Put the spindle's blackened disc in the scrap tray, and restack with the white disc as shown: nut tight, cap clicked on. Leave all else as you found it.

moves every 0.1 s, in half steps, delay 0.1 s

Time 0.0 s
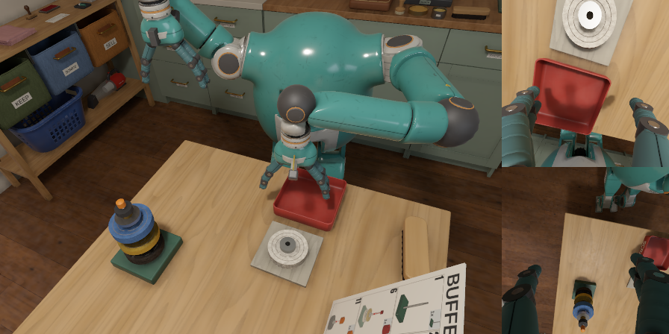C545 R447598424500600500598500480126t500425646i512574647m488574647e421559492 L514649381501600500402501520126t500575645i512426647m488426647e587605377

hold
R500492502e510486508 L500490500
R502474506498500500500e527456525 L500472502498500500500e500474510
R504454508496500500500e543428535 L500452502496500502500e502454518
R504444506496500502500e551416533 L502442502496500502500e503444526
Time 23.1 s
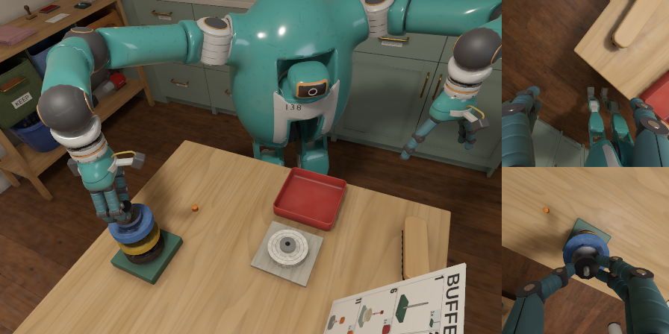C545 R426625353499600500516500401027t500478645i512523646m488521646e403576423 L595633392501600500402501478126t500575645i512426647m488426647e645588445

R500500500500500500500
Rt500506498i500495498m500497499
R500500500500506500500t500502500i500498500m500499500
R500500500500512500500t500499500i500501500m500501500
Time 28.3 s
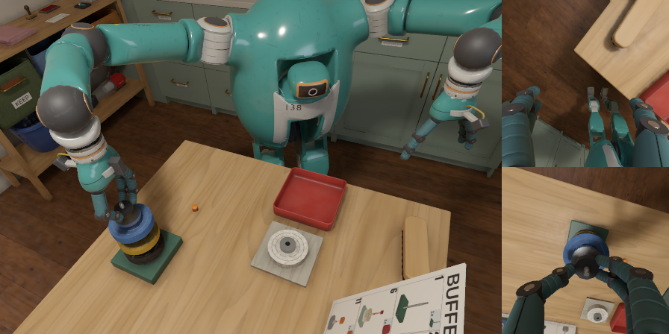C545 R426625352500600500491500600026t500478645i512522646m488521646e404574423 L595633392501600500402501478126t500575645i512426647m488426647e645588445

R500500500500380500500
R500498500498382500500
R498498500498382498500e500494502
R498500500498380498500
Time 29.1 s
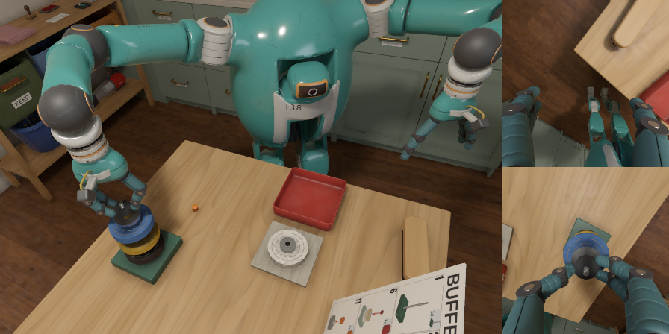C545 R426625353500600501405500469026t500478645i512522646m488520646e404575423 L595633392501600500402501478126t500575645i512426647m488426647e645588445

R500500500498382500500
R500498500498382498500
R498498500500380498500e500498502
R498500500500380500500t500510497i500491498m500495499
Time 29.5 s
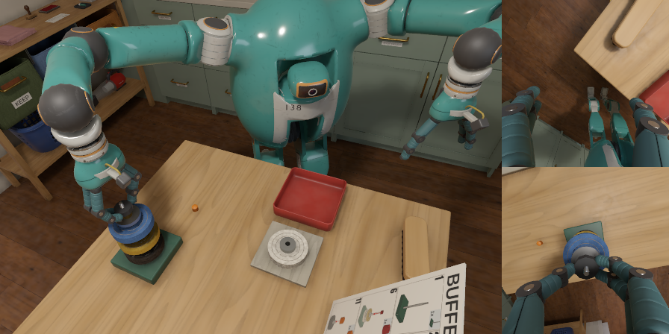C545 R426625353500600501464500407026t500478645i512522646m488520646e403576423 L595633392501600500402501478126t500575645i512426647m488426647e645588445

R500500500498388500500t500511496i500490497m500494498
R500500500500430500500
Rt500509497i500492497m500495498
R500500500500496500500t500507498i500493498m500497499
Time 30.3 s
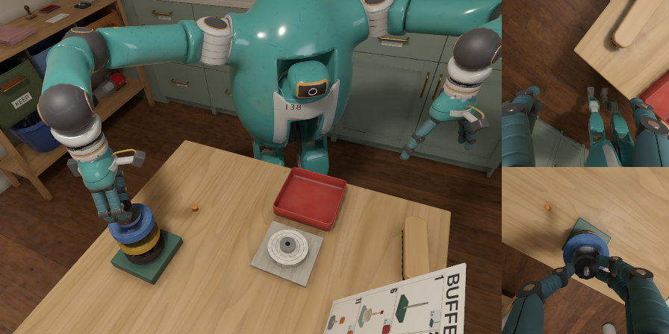C545 R426625353499600500515500401027t500478645i512522646m488521646e403576423 L595633392501600500402501478126t500575645i512426647m488426647e645588445

R500498500500524500500t500499500i500501500m500501500
R500500500500538500500t500498500i500502500m500502500
R500500500502568500500t500497500i500503500m500503500
R502500500502596500500t500496500i500505500m500504500
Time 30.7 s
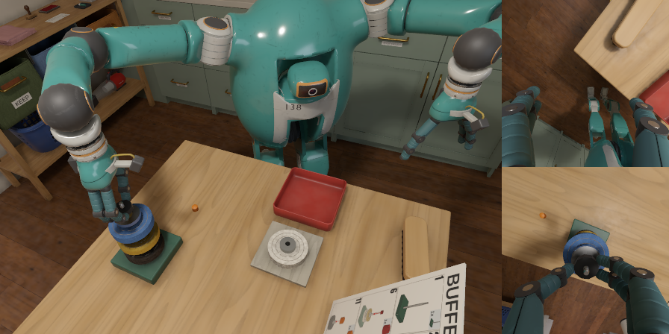C545 R426625353499600501483500401032t500475646i512524646m488523646e403576423 L595633392501600500402501478126t500575645i512426647m488426647e645588445

R502500498500610500500t500495500m500505500e502492500
R502500500500614500500
R500498500500614500500i500502500m500503500
R500498498500612500500
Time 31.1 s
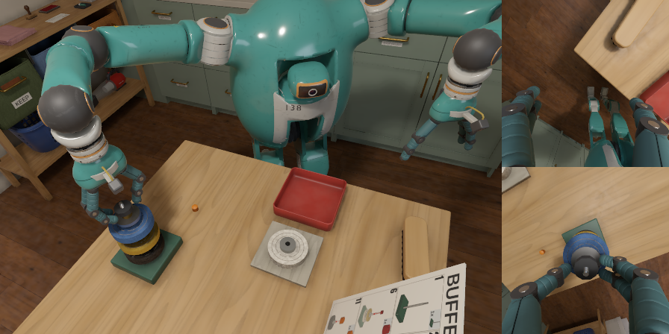C545 R426625353500600501415500447041t500470646i512528647m488528646e404575423 L595633392501600500402501478126t500575645i512426647m488426647e645588445

R500500498502614500500
R502502498502614500500
R502500498500614502500e502492502
R500500498500612502500
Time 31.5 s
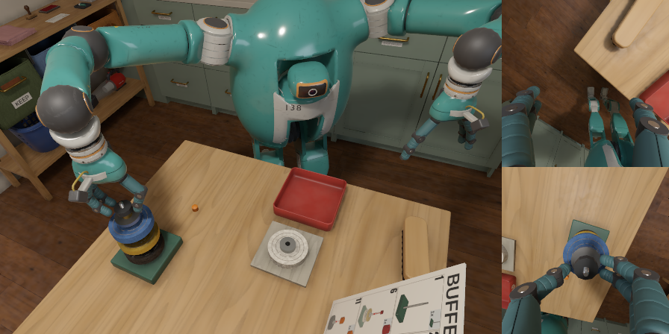C545 R426625352500600501404500529042t500470646i512529647m488528646e404575423 L595633392501600500402501478126t500575645i512426647m488426647e645588445

R498498500500612500500
R498502500502614500500
R498500498502614500500
R500500498502614500500
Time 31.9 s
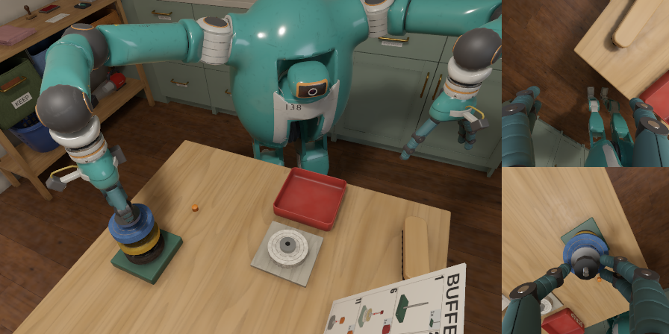C545 R426625352500600501459500591042t500470646i512529647m488529646e404574423 L595633392501600500402501478126t500575645i512426647m488426647e645588445

R500500500500614500500
R498500502500614502500e500492504
R498500502502614500500
R500500500500612500500
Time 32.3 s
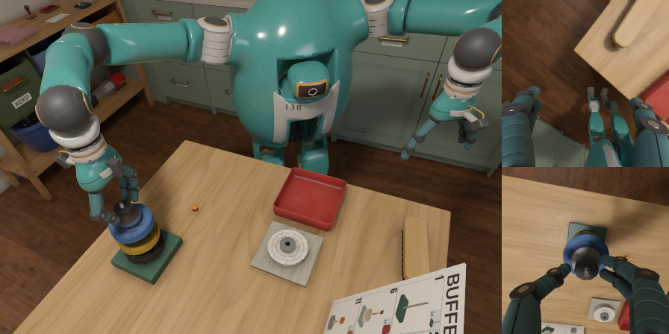C545 R426625352500600500542500591042t500470646i512529647m488529646e404573423 L595633392501600500402501478126t500575645i512426647m488426647e645587445

R498502500500612500500
R498500500502614500500
R500498502502614500500
R500500502502614500500e502492500
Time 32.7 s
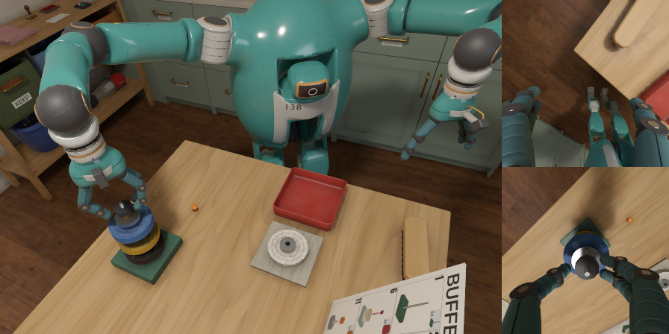C545 R425625352500600500596500528042t500470646i512529647m488529646e404573423 L595633392501600500402501478126t500575645i512426647m488426647e645588445

R500500502500612500500
R500500502500614502500
R500498502502614502500
R500500500502604500500
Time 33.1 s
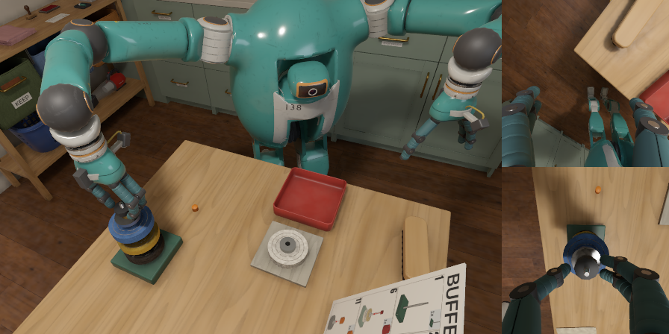C545 R425625353499600500584501446042t500470646i512529647m488529646e404572424 L595633392501600500402501478126t500575645i512426647m488426647e645588445

R500500500500566500500
hold
hold
hold
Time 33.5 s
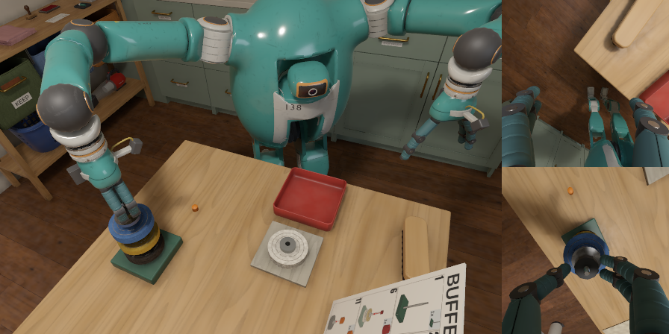C545 R425625353500600500565500424042t500470646i512529647m488529646e404572424 L595633392501600500402501478126t500575645i512426647m488426647e645588445

R500500500500496500500t500509500i500492500m500492500
R500500500500488500500t500512500i500488500m500489500
R500500500500468500500t500512500i500488500m500489500
R500500500500442500500t500501499i500500499m500501500
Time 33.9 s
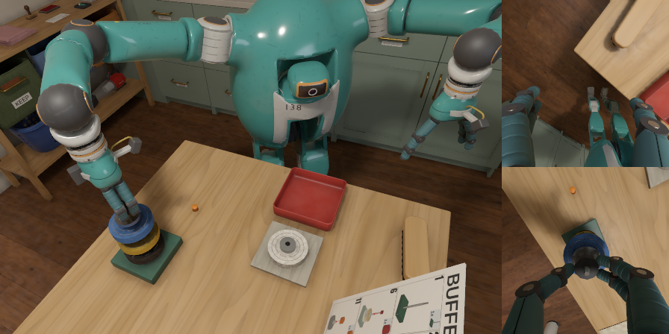C545 R425625353500600500573500432028t500477646i512522647m488522647e404573424 L595633392501600500402501478126t500575645i512426647m488426647e645588445

R500502498500416500500t500505497i500498498m500499499e502496500
R500502498500394498500t500509496i500494497m500495498
R500498498498384498500t500510496i500491497m500493497
R500498500498382500500t500511496i500489497m500492497
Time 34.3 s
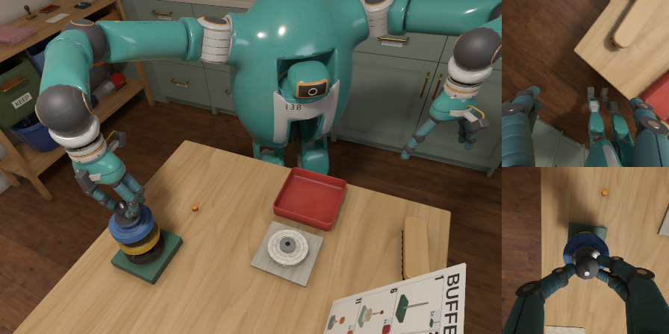C545 R425625352500600500600500499027t500478645i512523646m488521646e404573424 L595633392501600500402501478126t500575645i512426647m488426647e645588445

R500498500498380500500t500511497m500493498
R500498500500380500500t500509498i500491498m500494499
R500498500500382500500t500510497i500490497
R500498500500382500500m500493498e502498498
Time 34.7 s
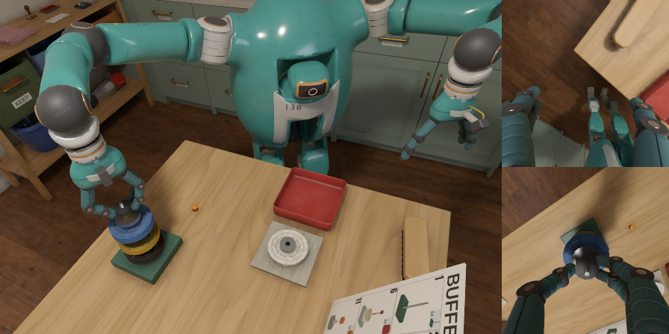C545 R426625352500600500564500577027t500479645i512523646m488521646e404574423 L595633392501600500402501478126t500575645i512426647m488426647e645588445

R500500500498380500500
R500498500498382500500
R500498500498382500500
R500500500500380500500
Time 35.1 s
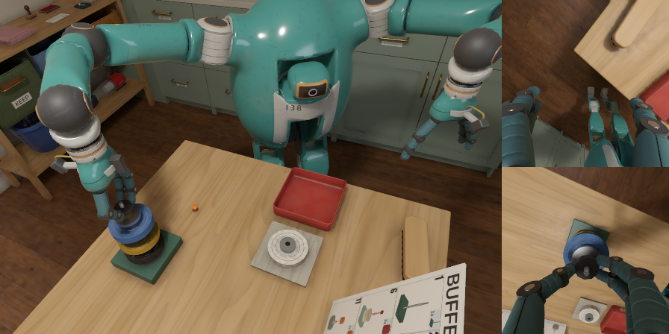C545 R426625352500600500479500598026t500479645i512523646m488521646e404574423 L595633392501600500402501478126t500575645i512426647m488426647e645588445

R500498500500382500500
R500498500500382500500e502496500
R498500500498382498500
R498498502498380498500
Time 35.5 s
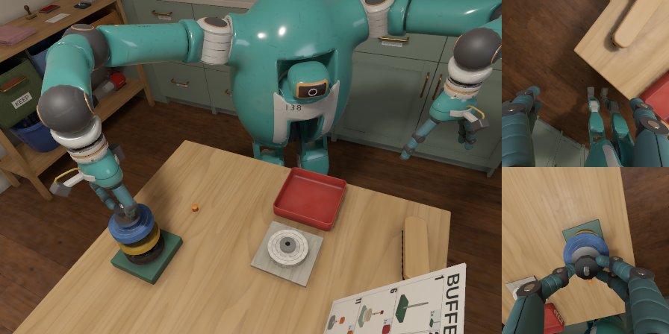C545 R426625352500600501411500546026t500478645i512523646m488521646e404574423 L595633392501600500402501478126t500575645i512426647m488426647e645588445

R498498500498380500500
R498498500500380500500
R500500500500382500500
R500498500498382500500
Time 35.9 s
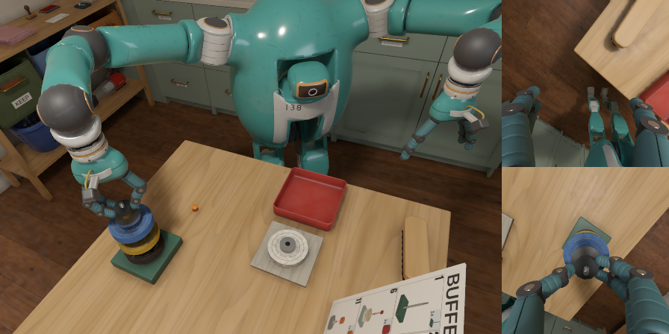C545 R426625353500600501409500459026t500478645i512522646m488521646e404576423 L595633392501600500402501478126t500575645i512426647m488426647e645588445

R498498500498380500500e500494502
R498500500500380498500
R500498500500382498500
R500498500498382500500
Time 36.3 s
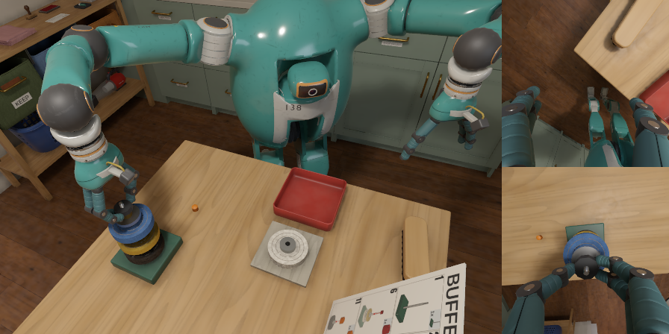C545 R426625353500600501475501403026t500478645i512522646m488521646e403576423 L595633392501600500402501478126t500575645i512426647m488426647e645588445

R500500500498408500500
R500500500500454500500t500510497i500491498m500495498
Rt500509497i500492498
Rt500507498i500493499m500496499
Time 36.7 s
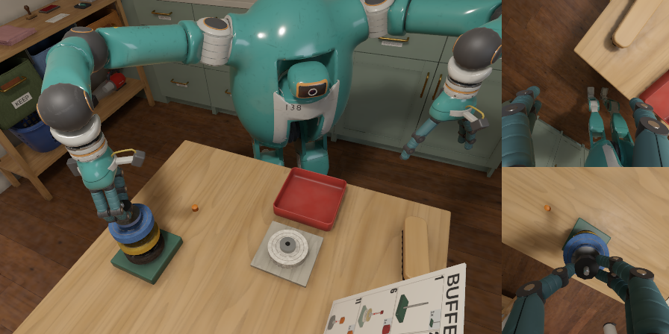C545 R426625353499600500517500401026t500478645i512523646m488521646e403576423 L595633392501600500402501478126t500575645i512426647m488426647e645588445

hold
R500498500500504500500t500504499i500496499m500498500
R500500500500508500500t500501500i500500499m500499500
R500500500500518500500t500499500i500501500m500501500
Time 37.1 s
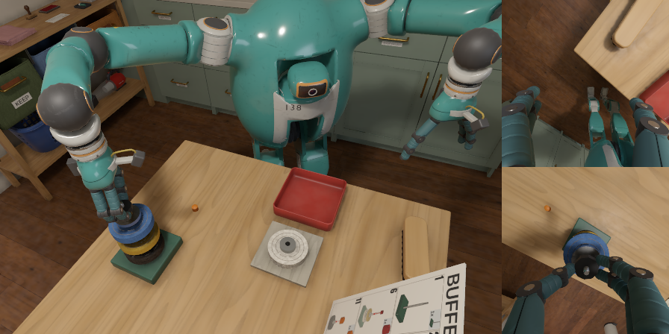C545 R426625353500600500514500401028t500477646i512523647m488521646e403576423 L595633392501600500402501478126t500575645i512426647m488426647e645588445

R500500500500528500500t500497500i500503500m500503500
R500500500500552500500t500496500i500504500m500504500
R502500500500584500500t500494500i500505500m500505500
R502500500502606500500t500495500m500505500
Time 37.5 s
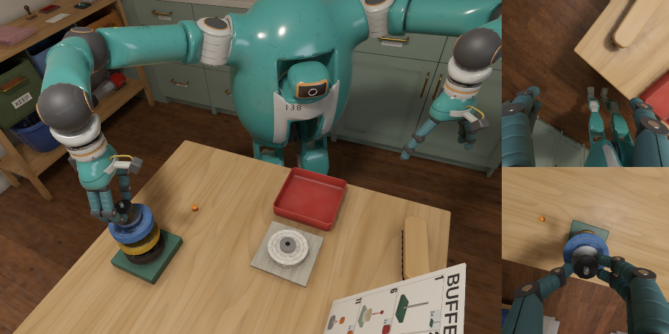C545 R426625353500600500473500404036t500473646i512527647m488525646e403576423 L595633392501600500402501478126t500575645i512426647m488426647e645588445

R500500500502612500500e504490498
R500500500500612500500
R500498498500614502500
R502500498502614500500
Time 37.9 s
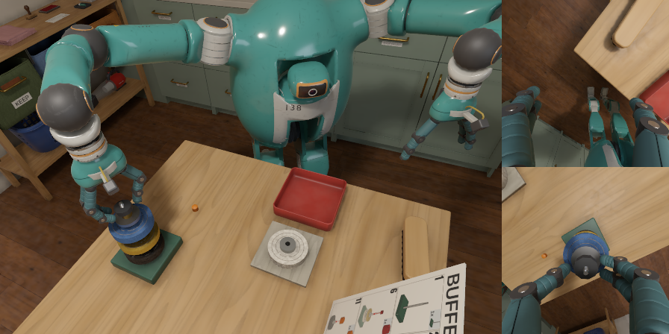C545 R426625353500600501410500457042t500470646i512529647m488529646e404575423 L595633392501600500402501478126t500575645i512426647m488426647e645588445

R502500498500612500500
R500500498500614502500
R500500498500614502500
R500500498500612500500
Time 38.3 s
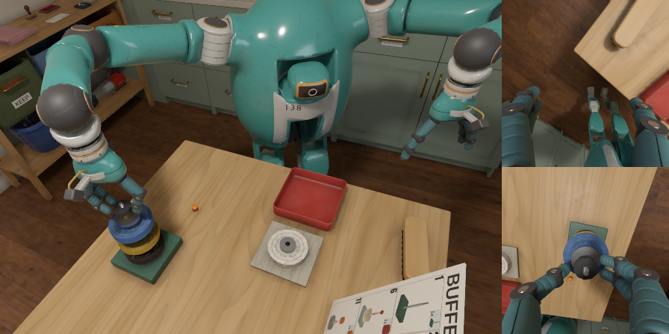C545 R426625352500600500408500539042t500470646i512529647m488529646e404575423 L595633392501600500402501478126t500575645i512426647m488426647e645588445

R498500500500614500500e502492500
R498500500502614500500
R500498500500614500500
R500504500502614500500
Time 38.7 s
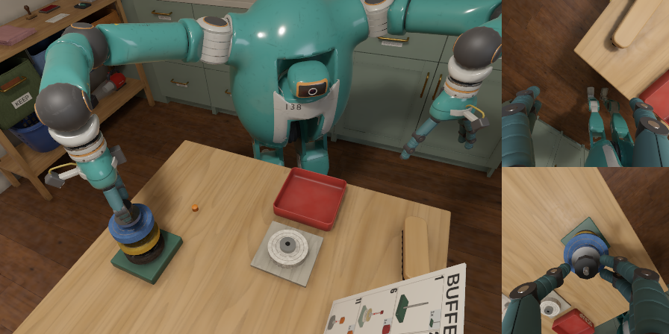C545 R426625352500600500470500595042t500470646i512529647m488529646e404574423 L595633392501600500402501478126t500575645i512426647m488426647e645588445

R498500500502612500500
R498500500500612500500
R498500500500614500500e500490504
R498500500500614500500
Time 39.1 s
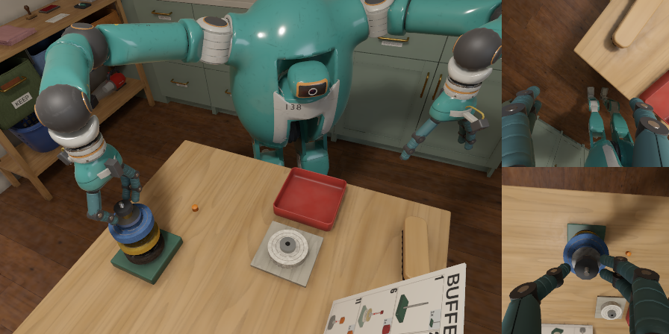C545 R426625352500600500551500586042t500470646i512529647m488529646e404573423 L595633392501600500402501478126t500575645i512426647m488426647e645588445

R500498500502614500500
R500498502502612500500
R500500502502612502500
R498500502500614502500
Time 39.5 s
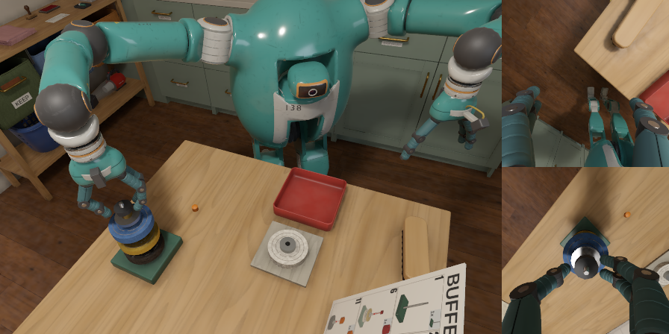C545 R425625352500600500598500517042t500470646i512529647m488529646e404573423 L595633392501600500402501478126t500575645i512426647m488426647e645588445

R500500502500614500500
R500500502500614500500
R500500500502614500500e504490500
R500500500502588500500
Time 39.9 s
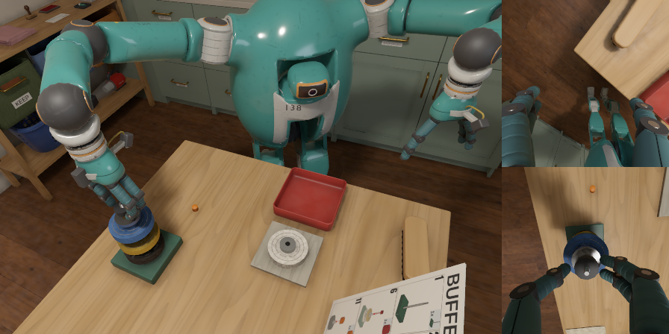C545 R425625352500600500578500437042t500470646i512529647m488529646e404572424 L595633392501600500402501478126t500575645i512426647m488426647e645588445

R502500500500542500500
hold
hold
hold
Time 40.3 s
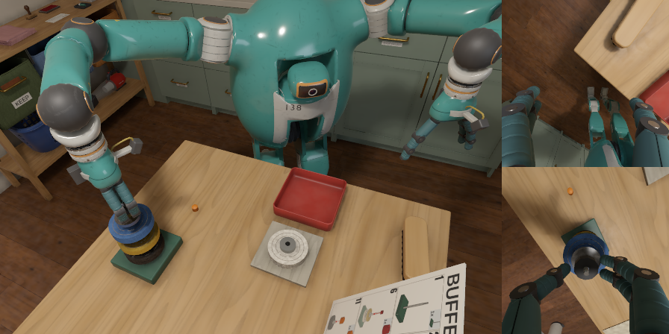C545 R426625352500600500564500424042t500470646i512529647m488529646e404572424 L595633392501600500402501478126t500575645i512426647m488426647e645588445

R500498500500496500500t500509500i500492500m500492500
R500498500500488500500t500512500i500488500m500489500
R500500500500468500500t500513500i500488500m500489500
R500500500500440500500t500502499i500500499m500500499
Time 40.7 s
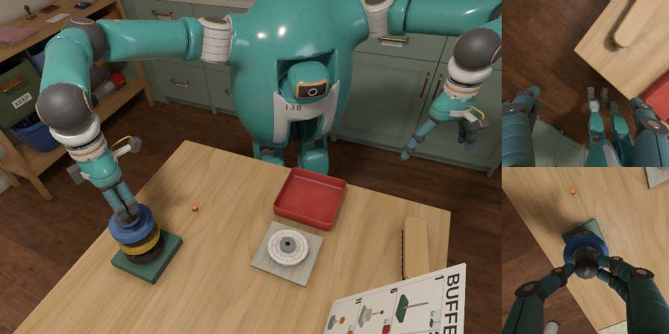C545 R426625352500600500573500432028t500477647i512522647m488521647e404572424 L595633392501600500402501478126t500575645i512426647m488426647e645588445

R500502500500414500500t500505497i500497498m500499499
R500502498500396500500t500510495i500493496m500495497
R500500498498386498500i500491497m500493498
R500498498498382498500t500511496i500490497m500492498
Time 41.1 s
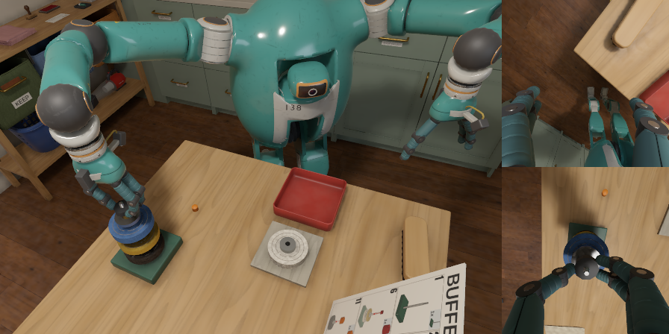C545 R425625352500600500600500499027t500478645i512523646m488521646e404573424 L595633392501600500402501478126t500575645i512426647m488426647e645588445

R500498500498382500500
R500498500500382500500e502498498
R500498500500382500500
R500498500498380500500
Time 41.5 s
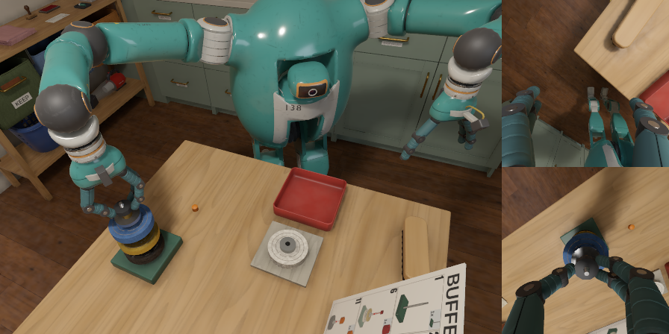C545 R426625352500600501564499577026t500478645i512522646m488521646e404573423 L595634392501600500402501478126t500575645i512426647m488426647e645588445

R500498500498380500500
R500498500498380500500
R500498500500382500500
R500498500500382500500e502500498
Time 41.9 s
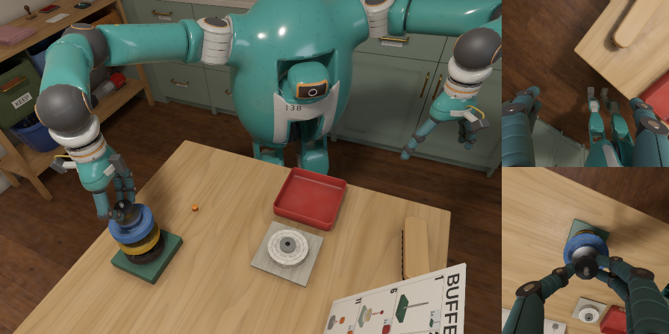C545 R426625352500600500480500598027t500478645i512522646m488521646e404574423 L595633392501600500402501478126t500575645i512426647m488426647e645588445

R500500500498382500500
R500498500498380500500
R500498500500382500500
R500498500500382500500e500498502
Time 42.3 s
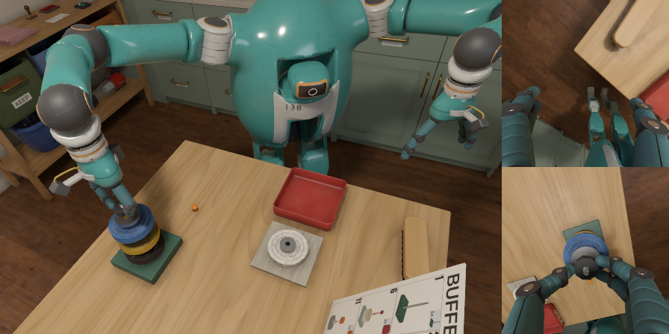C545 R426625352500600501411499546026t500478645i512522646m488521646e404575422 L595633392501600500402501478126t500575645i512426647m488426647e645588445

R500498502498380498500
R500498502498380498500
R498498500500382500500
R498498500500382500500
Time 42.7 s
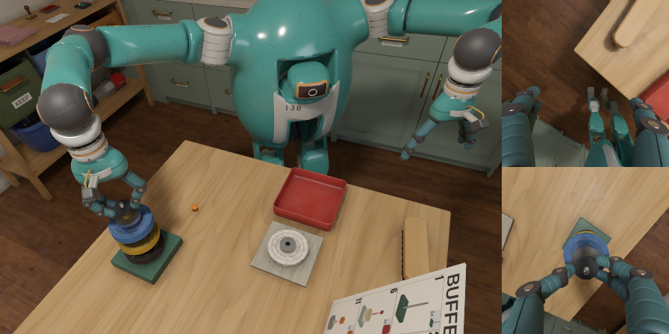C545 R426625352500600501409500459026t500478645i512522646m488520646e404575423 L595633392501600500402501478126t500575645i512426647m488426647e645588445

R500498500498382498500
R500498500498382498500e500494502
R498498500500380500500
R498498500500380500500
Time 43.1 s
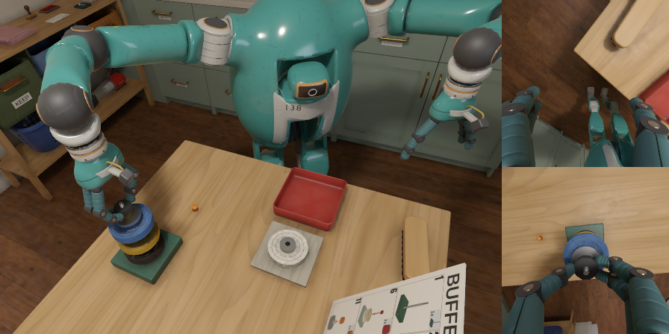C545 R426625353500600500474500403026t500478645i512522646m488520646e404575423 L595633392501600500402501478126t500575645i512426647m488426647e645588445

R500500500500406500500
R500500500500456500500
hold
R500498500500498500500
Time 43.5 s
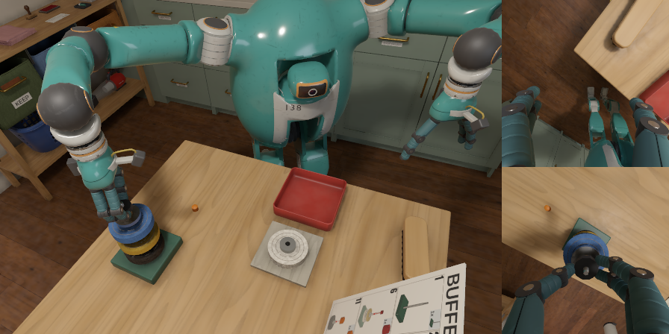C545 R426625353499600500516500401026t500478645i512522646m488520646e403576423 L595633392501600500402501478126t500575645i512426647m488426647e645588445

hold
hold
R500500502500506500500t500506498i500496499m500497499
R500500500500514500500t500501500i500499500m500499500
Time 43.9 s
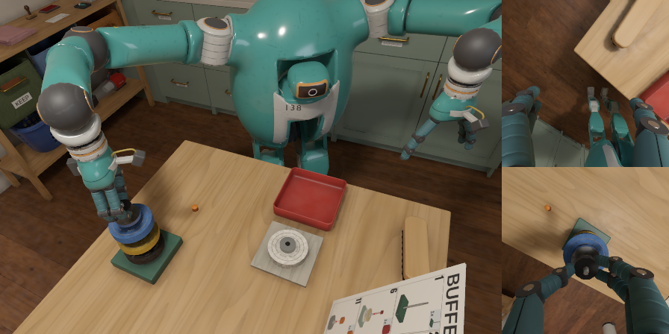C545 R426625353499600500515500401027t500478645i512522646m488521646e403576423 L595633392501600500402501478126t500575645i512426647m488426647e645588445

R500498500500524500500t500498500i500501500m500501500
R500500500500538500500t500497500i500503500m500503500
R500500500502568500500t500496500i500504500m500504500
R500500500502598500500t500495500i500505500m500506500
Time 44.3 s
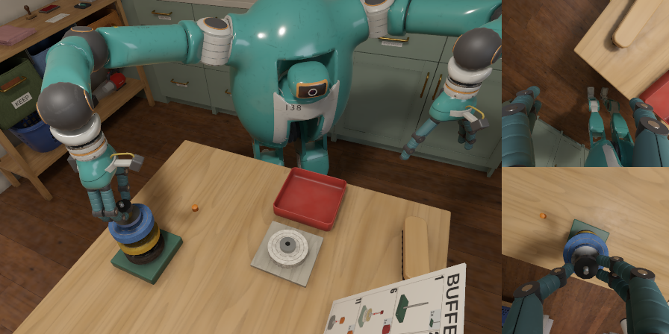C545 R426625353499600500483500402033t500474645i512525646m488523646e403576423 L595633392501600500402501478126t500575645i512426647m488426647e645588445

R502500500500610500500
R502500500500614500500m500504500
R500500500500614500500e502492500
R500500500502612500500i500501500
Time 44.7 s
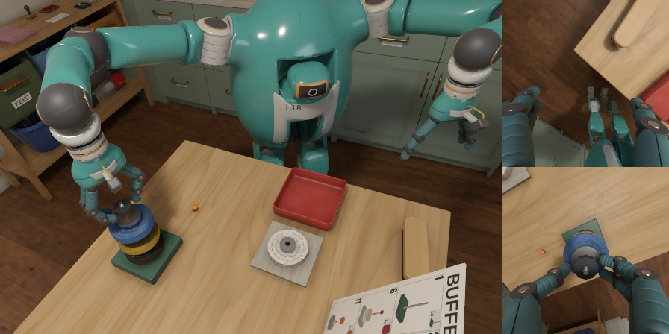C545 R426625353500600501415500447041t500470645i512528646m488528646e404575423 L595633392501600500402501478126t500575645i512426647m488426647e645588445

R502498498500612500500
R502502498500614502500
R500500498500614502500
R500500498502614500500
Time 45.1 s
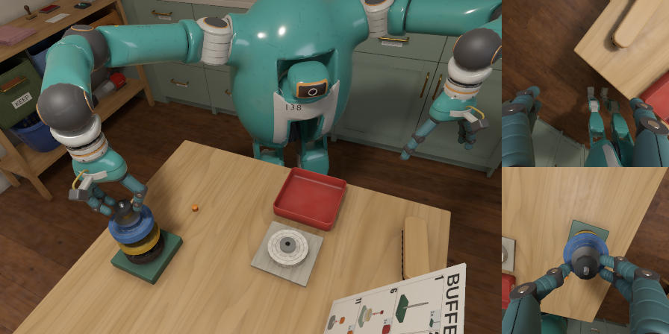C545 R426625352500600500404500529041t500470645i512529646m488529646e404575423 L595634392501600500402501478126t500575645i512426647m488426647e645588445

R500500498500614500500e502494500
R498500498500614500500
R498498500500614500500
R498500500502612500500
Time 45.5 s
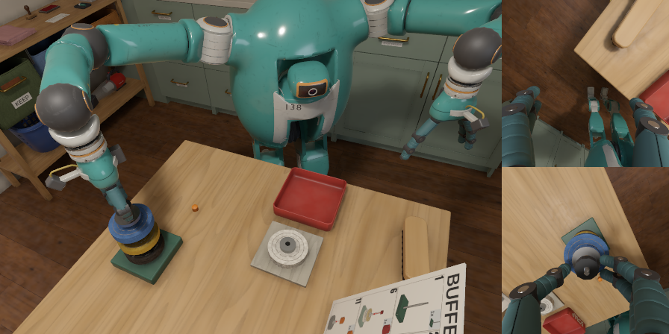C545 R426624352500600500460500592042t500470645i512529646m488529646e404574423 L595633392501600500402501478126t500575645i512426647m488426647e645588445

R498500500502612500500
R500500500502614500500e502492502
R500500502500614500500
R500498500500614502500
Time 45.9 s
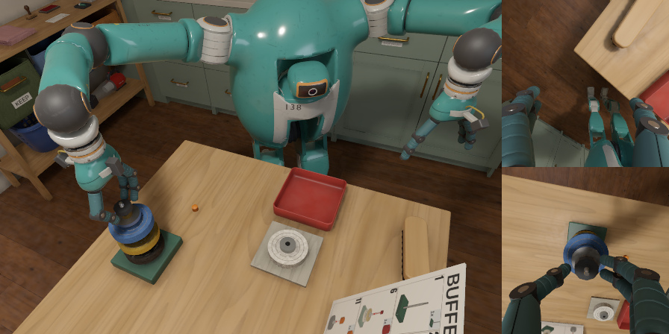C545 R426624352501600500542500591042t500470645i512529646m488529646e404573423 L595633392501600500402501478126t500575645i512426647m488426647e645587445

R498502500502612502500
R498500500502614500500
R498500502500614500500
R500500502500614500500
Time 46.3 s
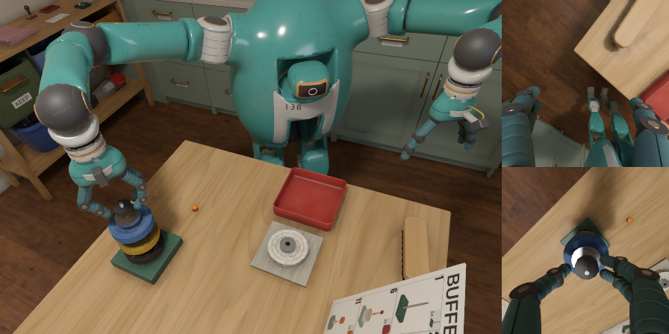C545 R425625352500600500596500528042t500470645i512529646m488529646e404573423 L595633392501600500402501478126t500575645i512426647m488426647e645588445

R500500502500614500500e500494502
R500500502502614500500
R500498500502614500500
R500498500500604500500
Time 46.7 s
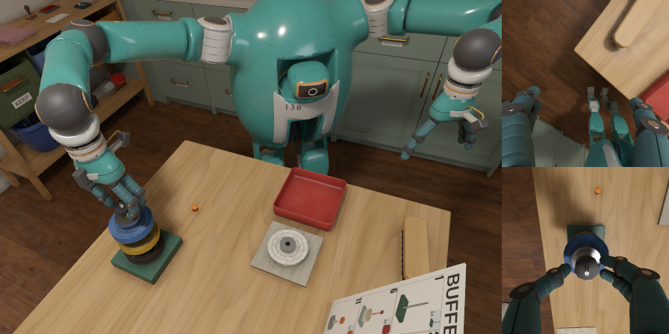C545 R425625352500600500584500445042t500470645i512529646m488529646e404572424 L595633392501600500402501478126t500575645i512426647m488426647e645588445

R502500500500566500500
hold
hold
hold
